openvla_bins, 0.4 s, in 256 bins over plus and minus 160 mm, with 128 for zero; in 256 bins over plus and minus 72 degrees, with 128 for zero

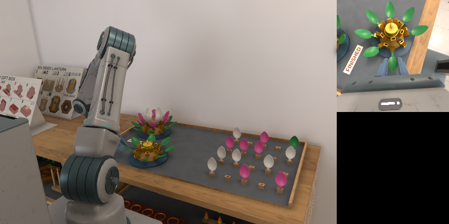R -180 137 1168, 63 76 19, -9 31 -95, 26. Base. Camera 568, -5 -94 -33

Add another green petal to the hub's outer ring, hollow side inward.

138 133 129 128 128 128 54 128 128 128
